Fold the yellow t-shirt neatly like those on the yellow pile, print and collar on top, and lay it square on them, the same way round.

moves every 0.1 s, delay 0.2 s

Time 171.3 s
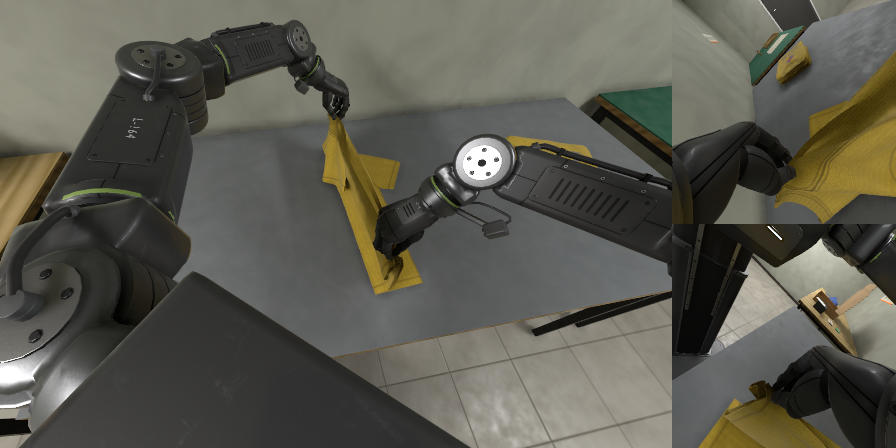C555 R524604307500600501403500475000t514536603i518547606m505544604r489539603l477541592e601554265 L498604409498600507403500475000t514464602i518451605m504452605r489457603l477456592e441549337 E530555

R478503493 L478502493
R478502493 L478502493
R479503493 L479502493e485497494
R481504493 L480503493e487499496
R482506494 L481505493
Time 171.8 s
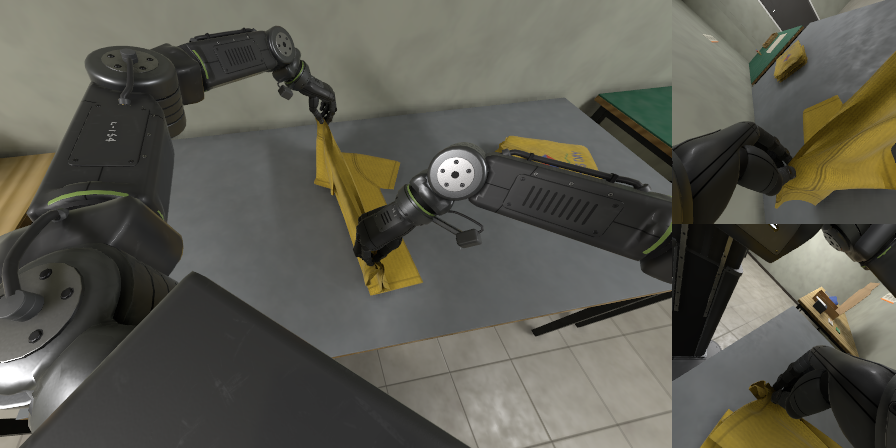C555 R516606305500600500403500476000t514536603i518547606m505544604r489539603l477541592e597555269 L490606407498600507403500475000t514464602i518451605m504452605r489457603l477456592e433549335 E530555

R483508494 L482508494
R483509494 L484509494
R484511495 L485510495
R486511495 L486510495
R488510495 L488510495
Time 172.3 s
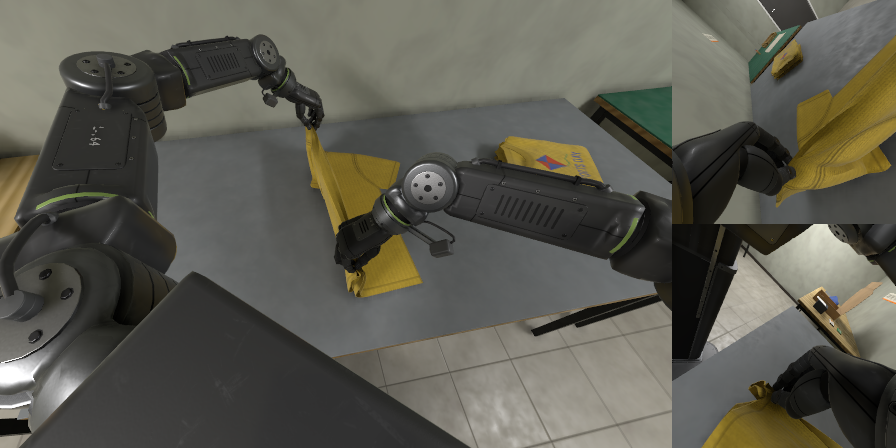C555 R508609303500600500403500476000t514536603i518547606m505544604r489539603l477541592e592556272 L482609405498600507403500475000t514464602i518451605m504452605r489457603l477456592e427550333 E530555

R491509496 L490509496
R493507496 L493507496
R495505497 L495504497
R497503498 L497502497
hold
